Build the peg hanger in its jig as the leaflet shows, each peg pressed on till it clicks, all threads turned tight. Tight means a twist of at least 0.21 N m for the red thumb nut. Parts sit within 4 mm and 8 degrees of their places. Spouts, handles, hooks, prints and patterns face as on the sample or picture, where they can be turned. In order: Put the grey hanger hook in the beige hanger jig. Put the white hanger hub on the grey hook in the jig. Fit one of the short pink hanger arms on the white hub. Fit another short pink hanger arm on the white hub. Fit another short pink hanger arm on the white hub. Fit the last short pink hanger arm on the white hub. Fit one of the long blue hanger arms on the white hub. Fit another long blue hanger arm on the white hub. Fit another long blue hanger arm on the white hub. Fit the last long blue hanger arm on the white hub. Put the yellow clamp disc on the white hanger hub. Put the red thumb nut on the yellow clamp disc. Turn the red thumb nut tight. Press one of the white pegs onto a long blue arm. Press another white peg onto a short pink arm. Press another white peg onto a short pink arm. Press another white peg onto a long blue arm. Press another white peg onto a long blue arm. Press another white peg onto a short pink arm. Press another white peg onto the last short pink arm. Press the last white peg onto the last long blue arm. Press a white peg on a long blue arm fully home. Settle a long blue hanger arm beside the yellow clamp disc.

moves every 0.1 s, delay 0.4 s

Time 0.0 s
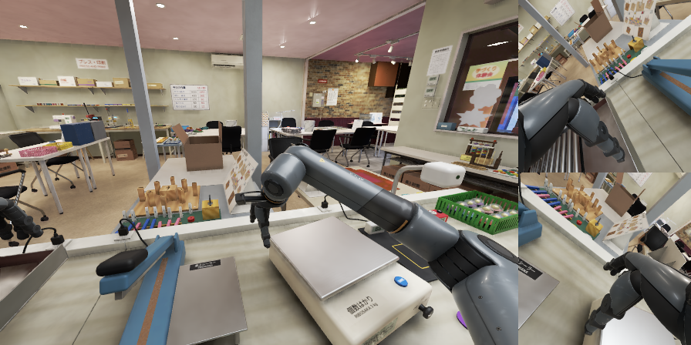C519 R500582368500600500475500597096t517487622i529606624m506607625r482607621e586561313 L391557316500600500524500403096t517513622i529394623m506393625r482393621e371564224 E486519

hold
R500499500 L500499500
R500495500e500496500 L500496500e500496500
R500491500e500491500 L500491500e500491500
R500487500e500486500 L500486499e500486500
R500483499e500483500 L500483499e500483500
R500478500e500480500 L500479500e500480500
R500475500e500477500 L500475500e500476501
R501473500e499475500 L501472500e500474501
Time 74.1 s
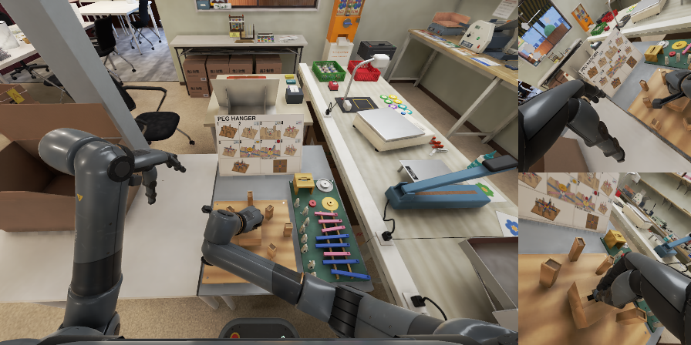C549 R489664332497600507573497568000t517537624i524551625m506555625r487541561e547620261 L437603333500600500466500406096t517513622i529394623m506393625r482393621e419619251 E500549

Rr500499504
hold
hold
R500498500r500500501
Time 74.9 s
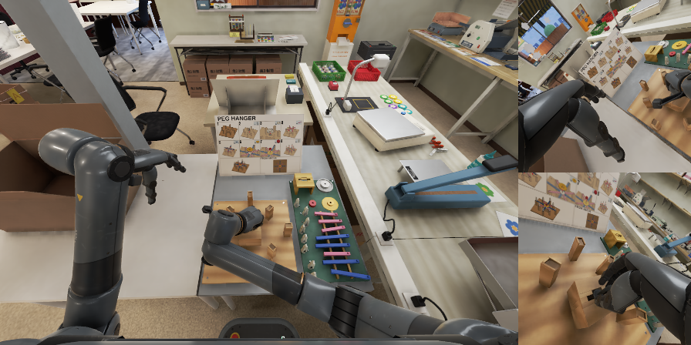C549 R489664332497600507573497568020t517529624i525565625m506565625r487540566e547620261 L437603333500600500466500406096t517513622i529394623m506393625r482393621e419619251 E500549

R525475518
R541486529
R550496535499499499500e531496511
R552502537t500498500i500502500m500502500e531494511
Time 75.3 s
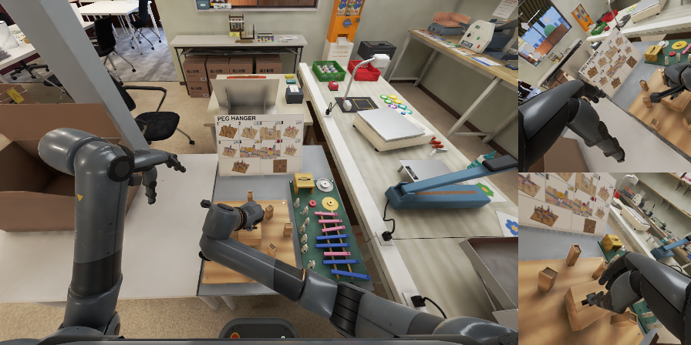C549 R490655333497600507573498568020t517528624i525565625m506565625r487540567e548620263 L437603333500600500466500406096t517513622i529394623m506393625r482393621e419619251 E500549

R552506537499499500500t500492500i501507500m500508500e529493509
R552508537499499500500t500487500i501513500m500513500e526493508
R551508537499499499500e524492509
R551508537499499499500e522490510
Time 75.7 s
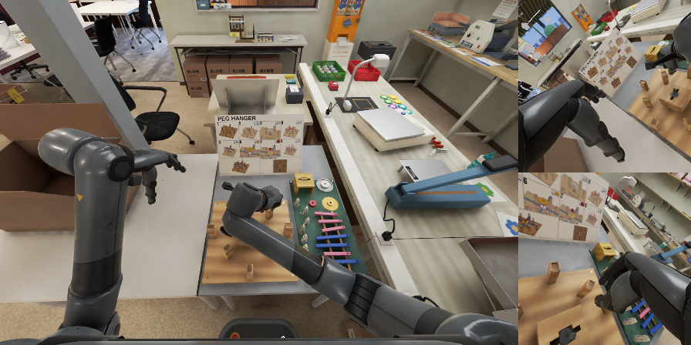C549 R508650345498600506573498569021t517528624i525565625m506565625r487540567e557619266 L436602333500600500466500406096t517513622i529394623m506393625r482393621e419619251 E500549

R552509536e521489511
R552509536500499500500
R552509536499499500500
R551509536499499499500
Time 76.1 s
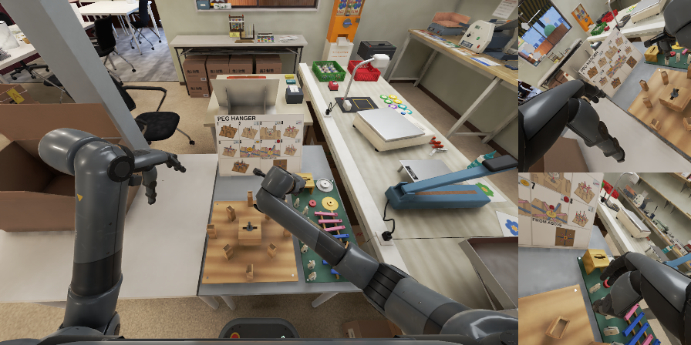C549 R530654361498600503571499570044t517517624i526577625m506577625r487540567e568615271 L437603333500600500466500406096t517513622i529394623m506393625r482393621e419619251 E500549

R550513536
R549516535500499499500
R544520531500499500500
R537524526500499500500
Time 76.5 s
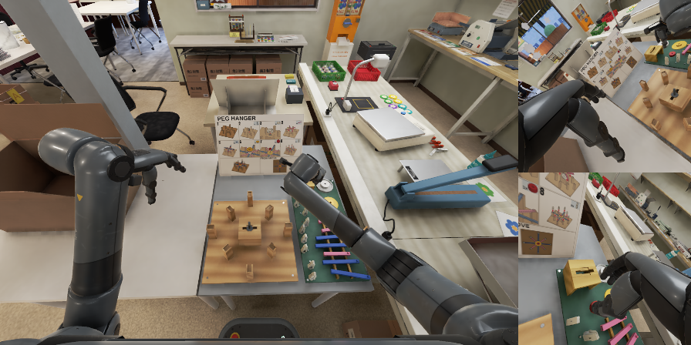C549 R552658376499600501570500571047t516516624i526579625m506578625r487540567e576610276 L436602333500600500466500406096t517513622i529394623m506393625r482393621e419619251 E500549

R526526519
R516525512
R507521505
R502517502
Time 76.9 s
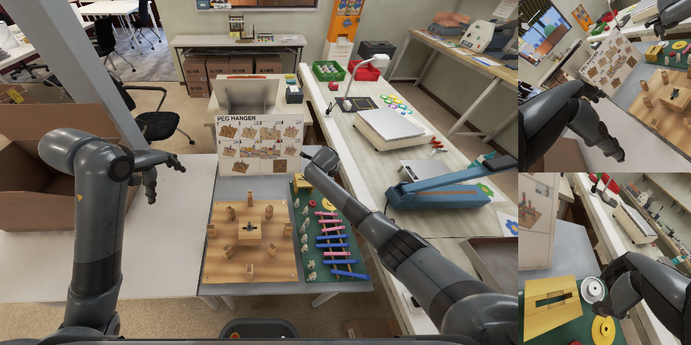C549 R572666390499600500569501572047t516515624i526579625m506578625r487540567e577604284 L436602333500600500466500406096t517513622i529394623m506393625r482393621e419619251 E500549

R500512500
R499508500
hold
hold
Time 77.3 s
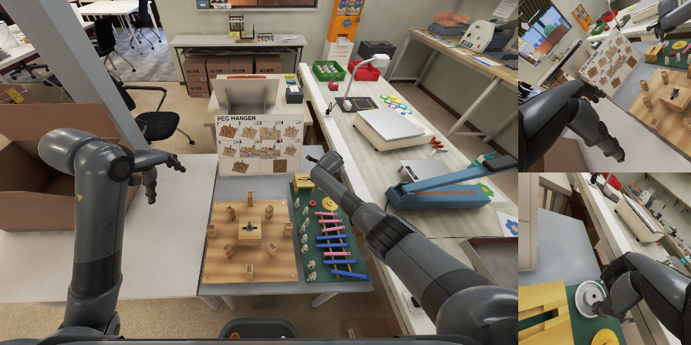C549 R578674395499600500569501572047t516515624i526579625m506578625r487540567e571600291 L437603333500600500466500406096t517513622i529394623m506393625r482393621e419619251 E500549

hold
hold
hold
R500504500499500500500
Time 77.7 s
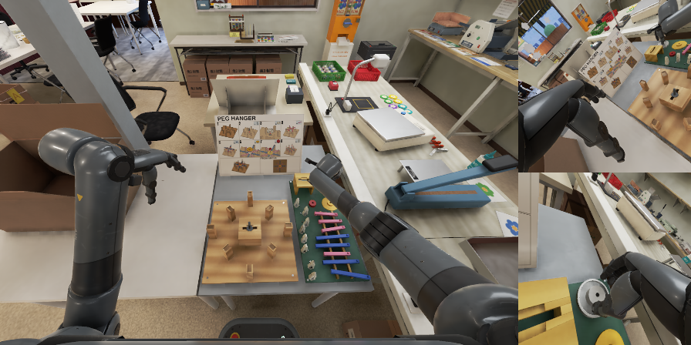C549 R578678395500600500569500572047t516515624i526579625m506578625r487540567e568599292 L436602333500600500466500406096t517513622i529394623m506393625r482393621e419619251 E500549

R499508500
R498510500
R499510500
R500509500
R501506500
R500504500
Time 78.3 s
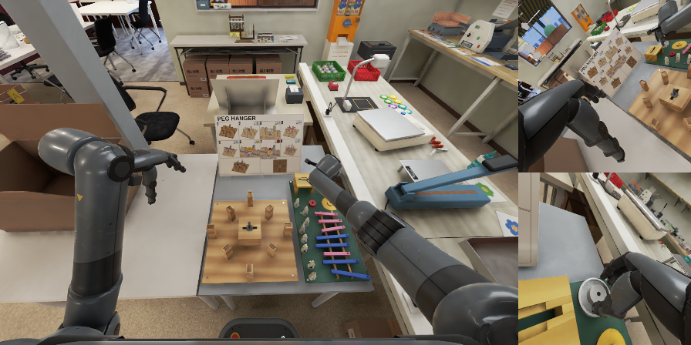C549 R578680395500600499569501572047t516515624i526579625m506578625r487540567e566599293 L436602333500600500466500406096t517513622i529394623m506393625r482393621e419619251 E500549

hold
hold
Rt500505500i500497500m500497500
Rt500508500i499492500m500492500
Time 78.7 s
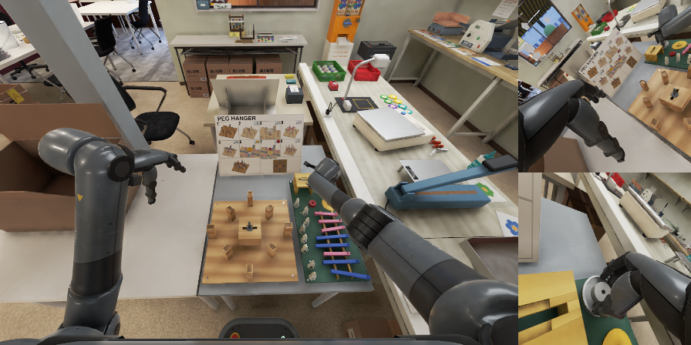C549 R578684395500600499569501573047t516515624i526578625m506578625r487540567e560597296 L437602333500600500466500406096t517513622i529394623m506393625r482393621e419619251 E500549

Ri499488500m500489500
Rt500501500i499495500m500495500
Rt500502500m500499500
R500500499t501509498i500499499m500499499r500500499
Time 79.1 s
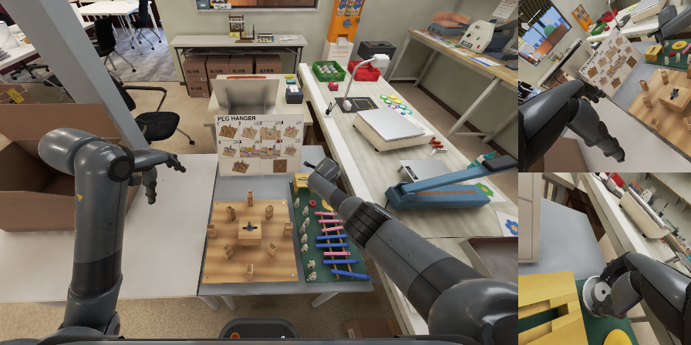C549 R578684396500600499569501573044t516517624i526578625m506577625r487540567e559596297 L437602333500600500466500406096t517513622i529394623m506393625r482393621e419619251 E500549

Rt501514497i500496499m500497498r500500497
Rt501515497i500494499m500494498
Rr500500497
Ri499493498m500493498r500500497
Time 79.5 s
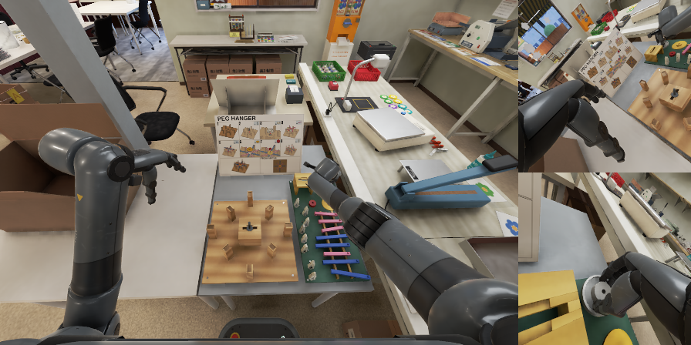C549 R578684395500600499569501573036t516519624i526571625m506572625r487540567e559596296 L437602333500600500466500406096t517513622i529394623m506393625r482393621e419619251 E500549

Rr500500497
Rr500500497
hold
R500499500r500501497
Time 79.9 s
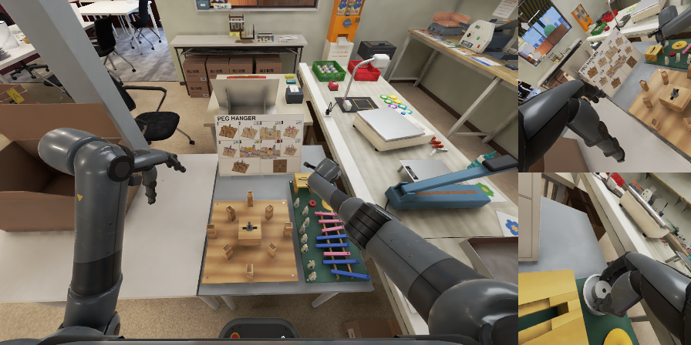C549 R578684395500600499569501573033t516522623i526572625m506572624r487540563e560596296 L437602333500600500466500406096t517513622i529394623m506393625r482393621e419619251 E500549

R499491500
R499481500
R499468498500499500500r500501498
R496459495500498500500e535508482
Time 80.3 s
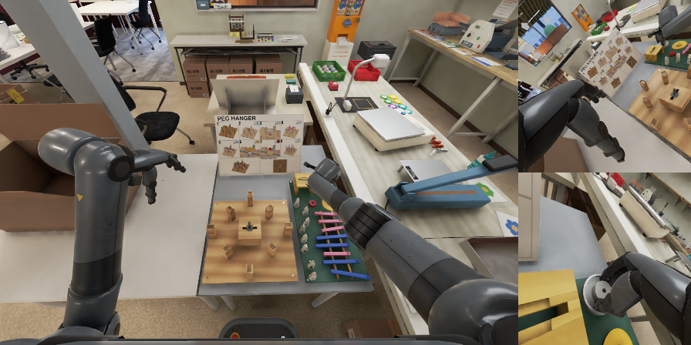C549 R578684395500600499569501573033t516522623i526571624m506572624r487540560e560596296 L437602333500600500466500406096t517513622i529394623m506393625r482393621e419619251 E500549

R488451490500495500500e535507480
R477449484500491500500e530507479
R466454477500488500500
R458463471499486500500
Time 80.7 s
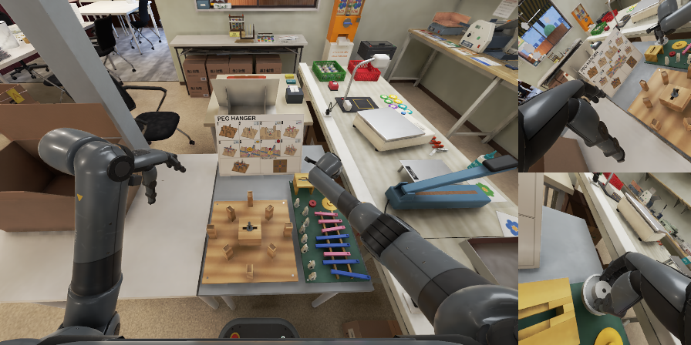C549 R577674395500600499568501573033t516522623i526571624m506572624r487542557e568600291 L436603333500600500466500406096t517513622i529394623m506393625r482393621e419619251 E500549

R452475465499486500500
R448484463499486500500
R446492462499485500500e501510483
R445495462499485500500e499509486
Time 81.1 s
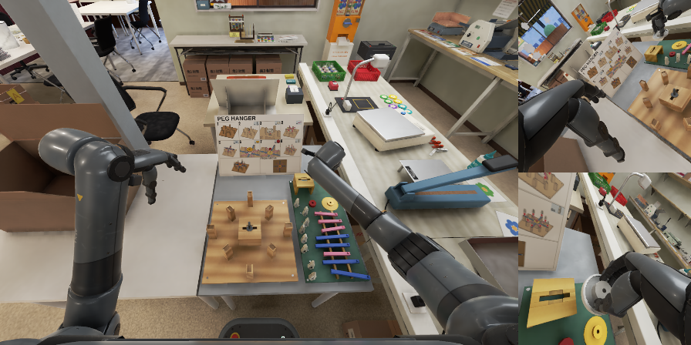C549 R566654387500600500558500581033t516522623i526571624m506572624r487542556e581603282 L436603333500600500466500406096t517513622i529394623m506393625r482393621e419619251 E500549

R445498461499486500500e496509488
R445498461499486500500
R445497462499485500500
R446498462499485501500
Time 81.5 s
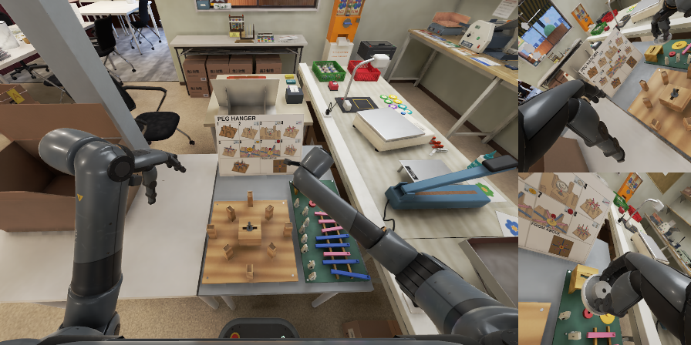C549 R545647372501600500540500592033t516522623i526571624m506572624r487542556e584608273 L437603333500600500466500406096t517513622i529394623m506393625r482393621e419619251 E500549

R446498463499486501500
R447499463500487500500e487506498
R450500465500489500500e486505500
R456502468499491500500
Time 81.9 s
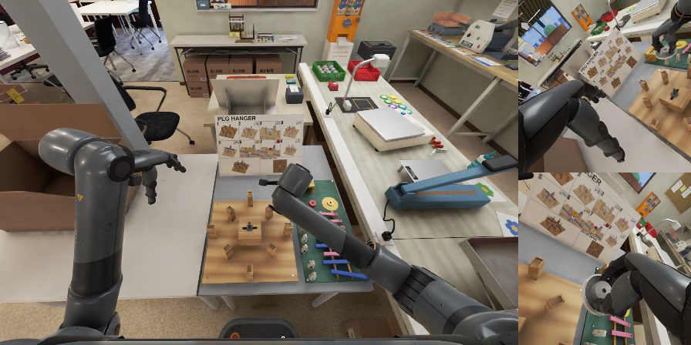C549 R522646355501600500520500598033t516522623i526571624m506572624r487542556e582612268 L437603333500600500466500406096t517513622i529394623m506393625r482393621e419619251 E500549

R464505474499494500500
R472508480
R482511487500499501500
R491512493
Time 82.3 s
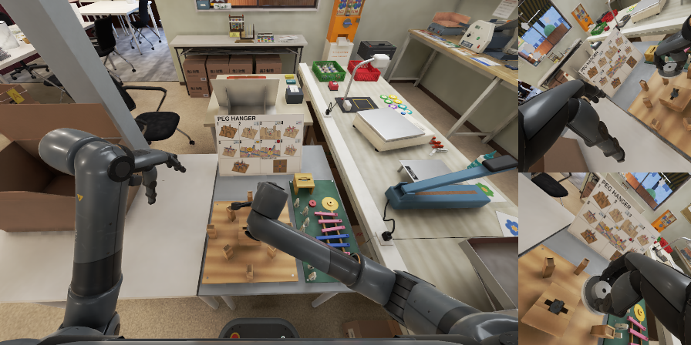C549 R500645340501600500502500600033t516522623i526571624m506572624r487542556e576615267 L437603333500600500466500406096t517513622i529394623m506393625r482393621e419619251 E500549

R497511497
R499507500
R500503500
hold
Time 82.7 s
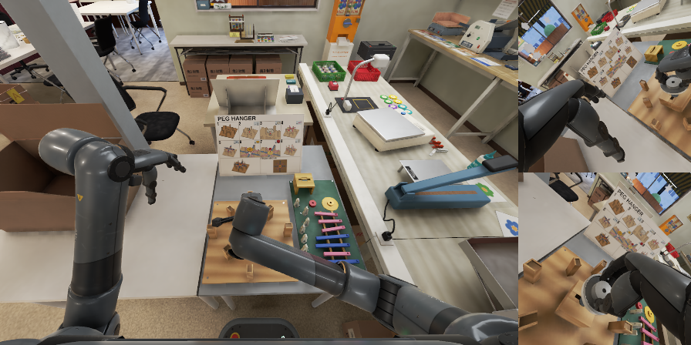C549 R490649332500600500498500600033t516522623i526571624m506572624r487542556e570617266 L437603333500600500466500406096t517513622i529394623m506393625r482393621e419619251 E500549

R501500500
hold
hold
hold
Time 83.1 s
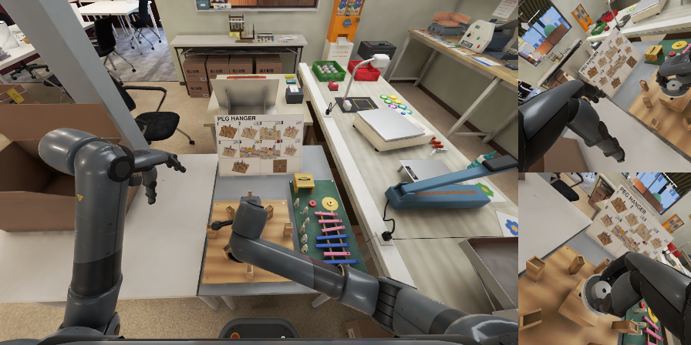C549 R489652332500600500498500600033t516522623i526571624m506572624r487542556e569618265 L436603333500600500466500406096t517513622i529394623m506393625r482393621e419619251 E500549

hold
R500501500500500499500
R500503500499500498500
R500505500499500498500
R501506500
R501506500
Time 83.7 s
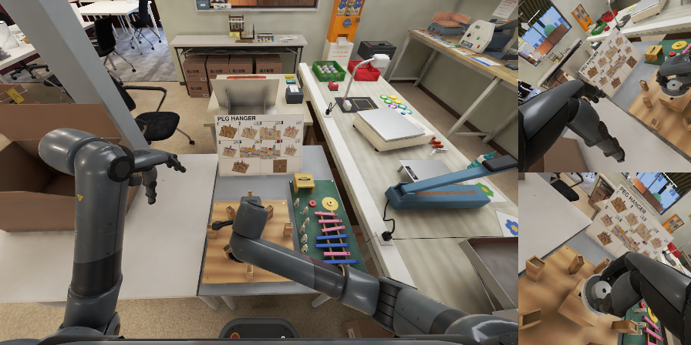C549 R489652332500600500498500600033t516522623i526571624m506572624r487542556e569618265 L437603333500600500466500406096t517513622i529394623m506393625r482393621e419619251 E500549

R501506499
R500505499
R500505500
R500505500
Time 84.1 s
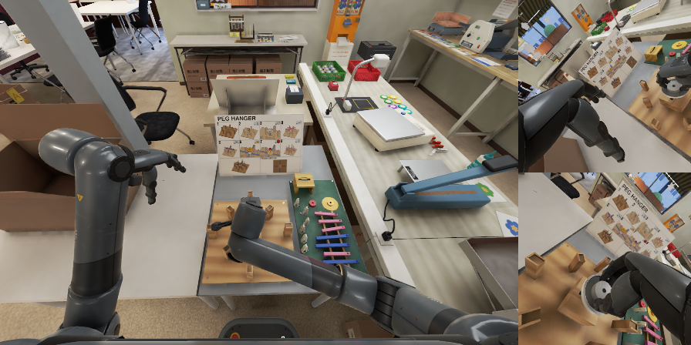C549 R489654332502600499498501600033t516522623i526571624m506572624r487542556e569618265 L437603333500600500466500406096t517513622i529394623m506393625r482393621e419619251 E500549

R500506500
R500506500
R500506500e501499503
R500505500
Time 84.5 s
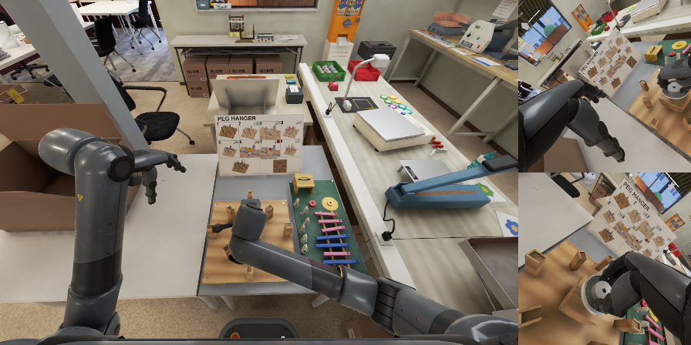C549 R490656332502600499498501600033t516522623i526571624m506572624r487542556e569618264 L437603333500600500466500406096t517513622i529394623m506393625r482393621e419619251 E500549

R500505500
R500505500
R500506500
R500506500
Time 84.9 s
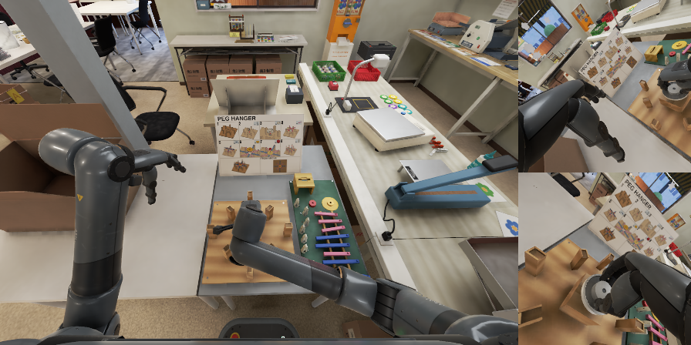C549 R489659332502600499498501600033t516522623i526571624m506572624r487542556e569618265 L437603333500600500466500406096t517513622i529394623m506393625r482393621e419619251 E500549

R500506500
R500505500
R500505499
R500505499
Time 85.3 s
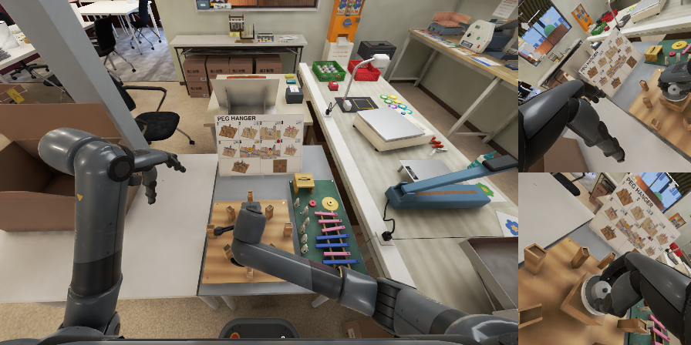C549 R490661332502600499498501600033t516522623i526571624m506572624r487542556e569618264 L437602333500600500466500406096t517513622i529394623m506393625r482393621e419619251 E500549

R500506500
R500506500
hold
hold
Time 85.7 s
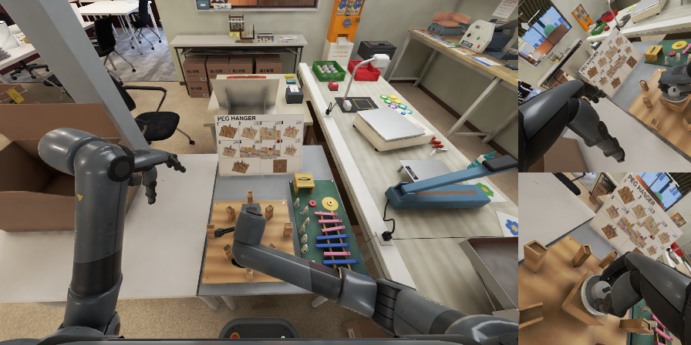C549 R489663332502600499498501600033t516522623i526571624m506572624r487542556e569618264 L437603333500600500466500406096t517513622i529394623m506393625r482393621e419619251 E500549

Rt501510498i500496500m500495499r500501500
Rt500503500i500498500m500498500
Rt500499500i500501500m500501500r500499500
Rt500499500m500501500r500499500
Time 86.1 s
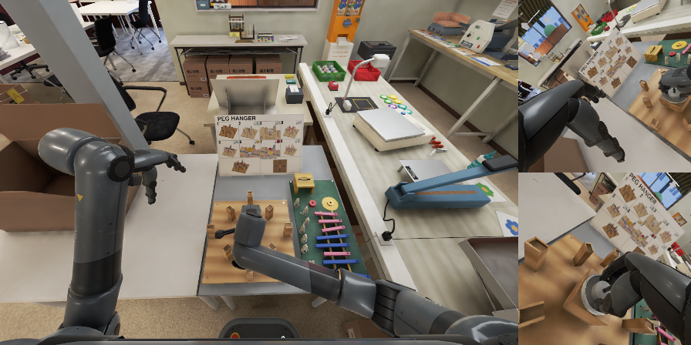C549 R489665332502600499498501600033t516522623i526571624m506572624r487542556e569618264 L437602333500600500466500406096t517513622i529394623m506393625r482393621e419619251 E500549

Rt500498500i500502500m500502500
Rt500498500i500502500m500503500
Rt500494500i501505500m500505500r500500502
Rt501495500r500499505
Rr500500506
Rt501495500i500503500m500504500r500499506
Ri500503500r500499505
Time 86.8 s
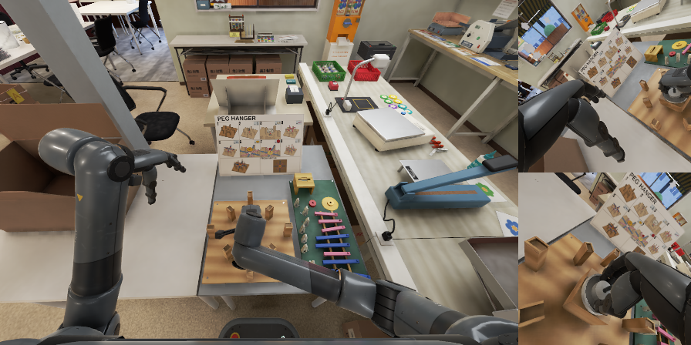C549 R489666332502600499498501600038t516519624i526574624m506574625r487542556e569618264 L437603333500600500466500406096t517513622i529394623m506393625r482393621e419619251 E500549

Rt500495500i500503500r500499504
R500500500t500495500i500504501m500502501
R500492500m500502501
R501483500t500495500
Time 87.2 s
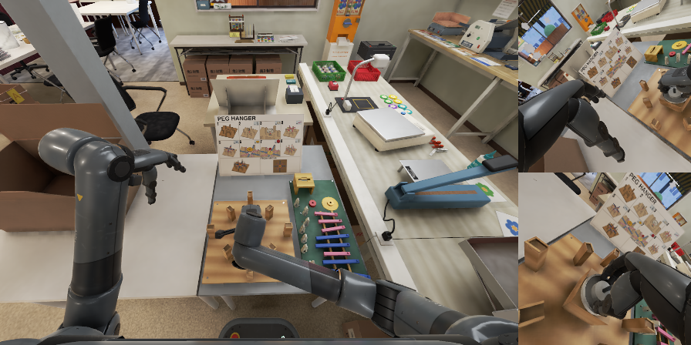C549 R489665332502600499498501600043t517518623i526577624m506577624r487541562e569618264 L437602333500600500466500406096t517513622i529394623m506393625r482393621e419619251 E500549

R505472502t500498500i500501500m500499500
R512467503t500501501i500499500
R530474509t500502501i500498500e521494501
R548488514500501499500t500502500e534491496
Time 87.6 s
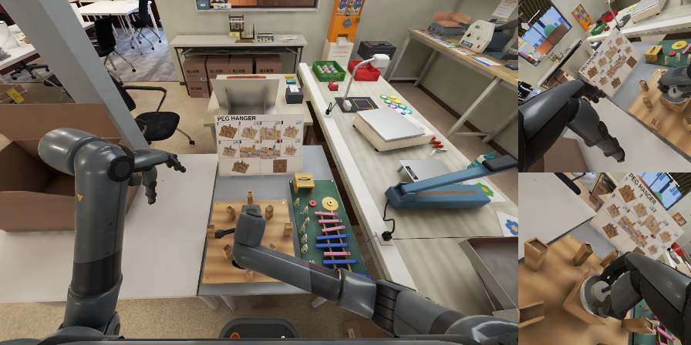C549 R490665332502600499498501600046t517516623i526578625m506579624r487540566e569618264 L437603333500600500466500406096t517513622i529394623m506393625r482393621e419619251 E500549

R558500516500502500500e539489489
R560508516500502501500t500502500i500497500m500497500e539488485
R560513516500502501500t500507500i499491500m500491500e536487484
R559515517500502500500t500512500i499487500m500488500e532487485
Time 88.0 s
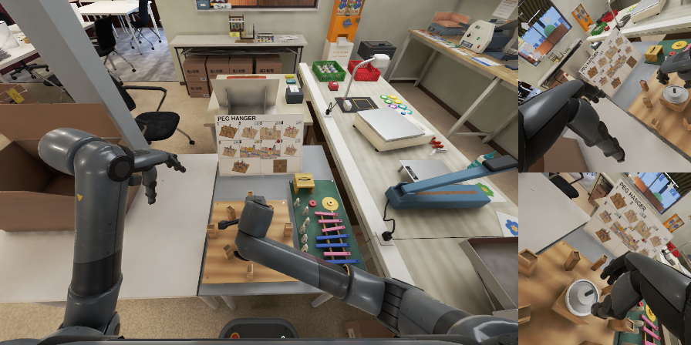C549 R493653333502600499498501600050t517513624i527580625m506579625r487540566e574617264 L437603333500600500466500406096t517513622i529394623m506393625r482393621e419619251 E500549

R559517517501502500500t500512500i499487500m500487500e529486486
R558517517501502500500t500511500i499493500m500494500e526485487
R559518516500502500500t500504500i500495500m500495500e522485489
R557519516500503501500t500503500e519486491
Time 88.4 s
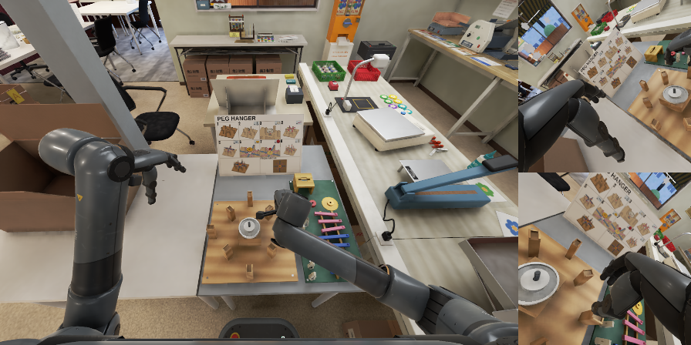C549 R521655341501600499500501600043t517516624i526576625m506576625r487540566e590612259 L436603333500600500466500406096t517513622i529394623m506393625r482393621e419619251 E500549

R553519514t500502499i500497499m500497499e515488494
R547519513501502500500t500502500i500500499m500499500e510491496
R536518511
R526517508i500501500
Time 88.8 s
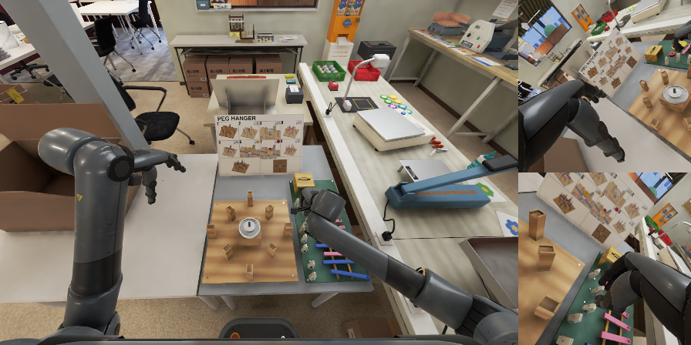C549 R546663348501600499503501600019t517529624i525564625m506564625r487540566e601606253 L436602333500600500466500406096t517513622i529394623m506393625r482393621e419619251 E500549

R516515505
R509514502
R503511500
R500507499
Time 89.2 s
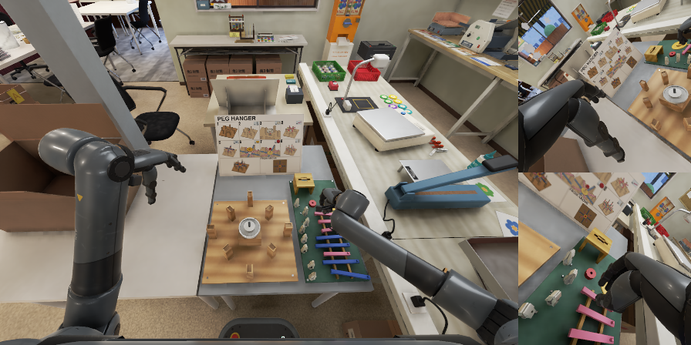C549 R566671353501600499506501600015t517531624i525562624m506562625r487540566e606602252 L436603333500600500466500406096t517513622i529394623m506393625r482393621e419619251 E500549

R499503500
hold
hold
hold
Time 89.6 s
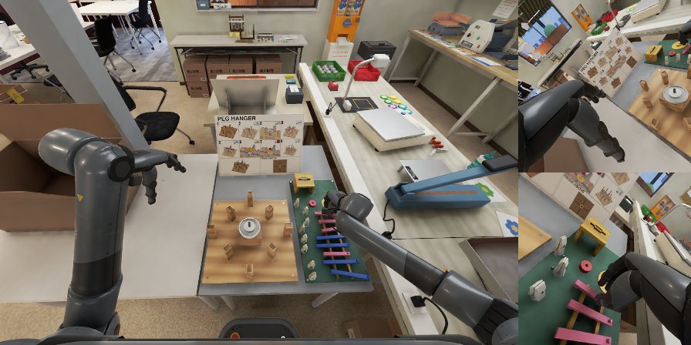C549 R571677355501600499506500600015t517531624i525562624m506562625r487540566e605602252 L437603333500600500466500406096t517513622i529394623m506393625r482393621e419619251 E500549

hold
R499503499500501500500
R499507498500502501500
R499510499500502501500
R500510500
R500510500
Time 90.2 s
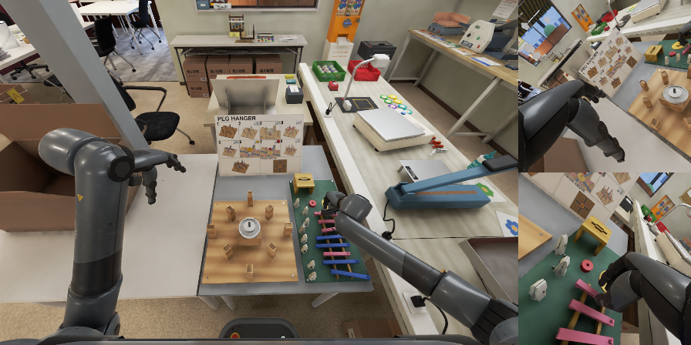C549 R571678355501600500506500600015t517531624i525562624m506562625r487540566e605603252 L437603333500600500466500406096t517513622i529394623m506393625r482393621e419619251 E500549

R500507500
R500504500
hold
hold
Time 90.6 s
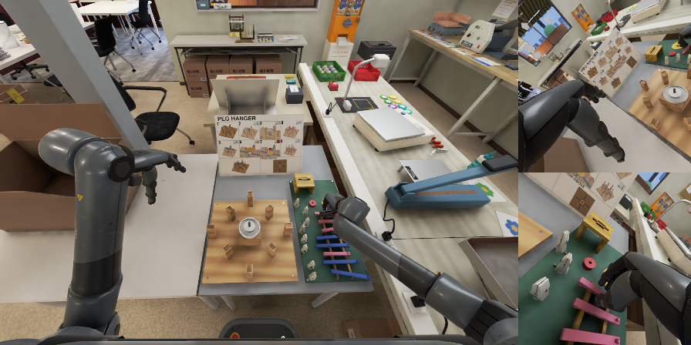C549 R571682354500600500508500600015t517531624i525562624m506562625r487540566e603605252 L437603333500600500466500406096t517513622i529394623m506393625r482393621e419619251 E500549

Rt500504500i500498501m500496500
Rt500506500i500496501m500494500
Rt500506500i500495500
Rt500501499i499492499m500499499
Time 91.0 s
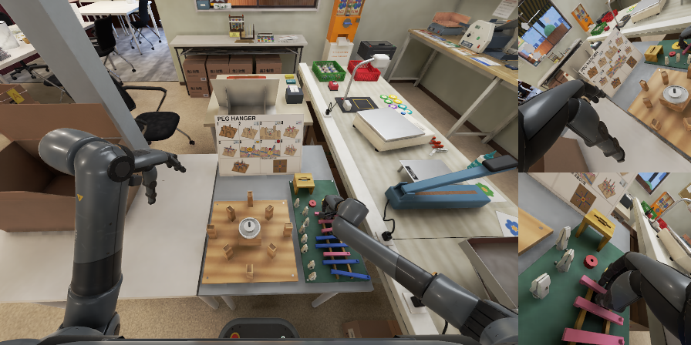C549 R571684354500600500508500600015t517531624i525562624m506562625r487540566e602606252 L437603333500600500466500406096t517513622i529394623m506393625r482393621e419619251 E500549

Rt500505498i500496498m500497498
Rt501510497i500496498m500496498r500500498
Rt501515496i500496498m500494498r500500497
Rt502514496
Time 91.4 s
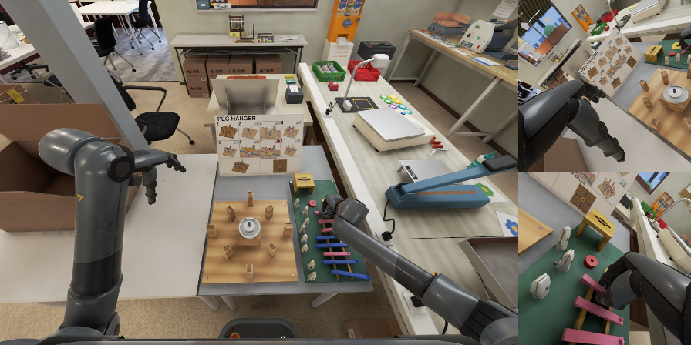C549 R571683355500600500508500600009t517534625i525560626m506558626r487540566e602606252 L437603333500600500466500406096t517513622i529394623m506393625r482393621e419619251 E500549

Rt501512496i499494498r500500497
Rm500494497r500500497
hold
Rr500500497
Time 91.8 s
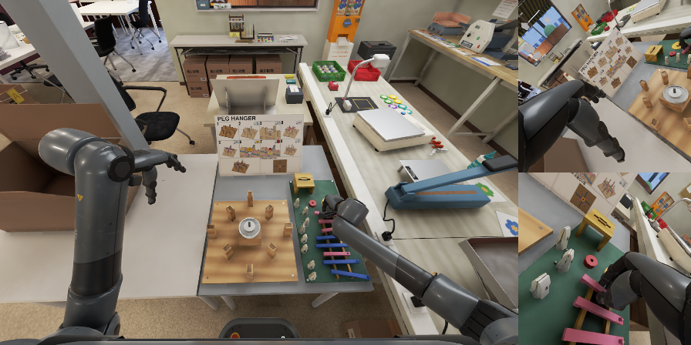C549 R571684354500600500508500600008t517535624i525559625m506558625r487540564e602606252 L437603333500600500466500406096t517513622i529394623m506393625r482393621e419619251 E500549

hold
R500498500
R499491500r500501498
R499482499
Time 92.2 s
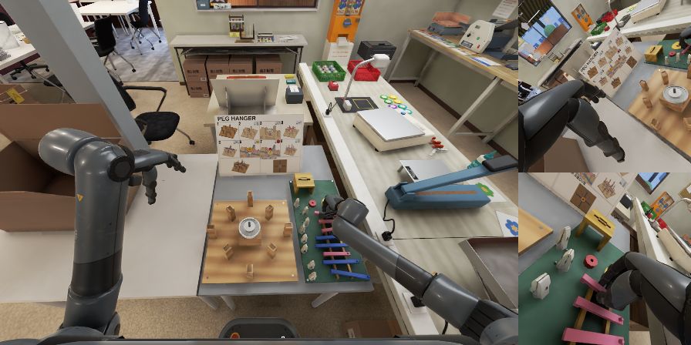C549 R571684354500600500508500600007t517535624i525559625m506558625r487540561e602606252 L437603333500600500466500406096t517513622i529394623m506393625r482393621e419619251 E500549

R494472499500498500500
R488465498499495500500r500501499e515484504
R474462497496488500500
R461463495493482500500
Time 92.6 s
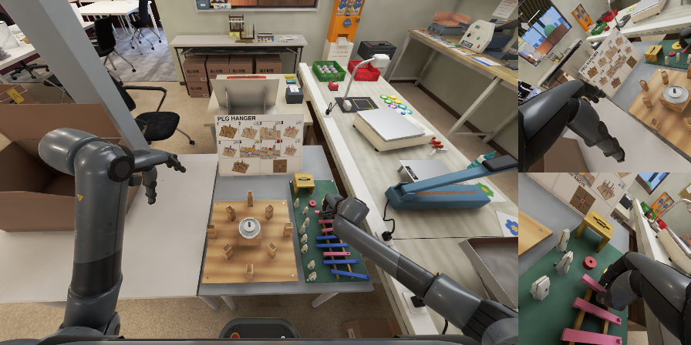C549 R570681354500600500508500600007t517535624i525559625m506558625r487541558e602605251 L437603333500600500466500406096t517513622i529394623m506393625r482393621e419619251 E500549

R450470494492478499500
R443477494491476499500
R439484493491475499500
R438488493492475498500
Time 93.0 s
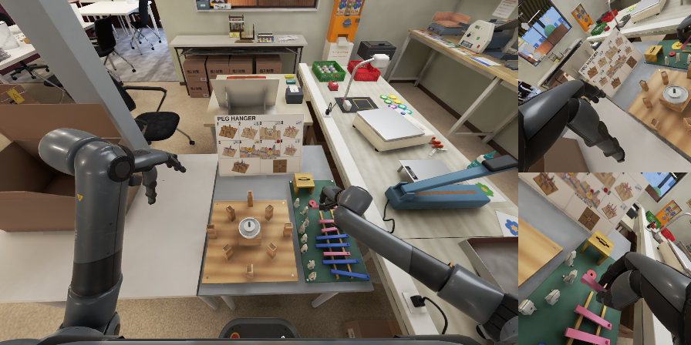C549 R562666353500600496496504600007t517535624i525559625m506558625r487542557e608599253 L436603333500600500466500406096t517513622i529394623m506393625r482393621e419619251 E500549

R437492492492475497500
R438494492493476496500
R442497493494478496500
R449499494495482497500
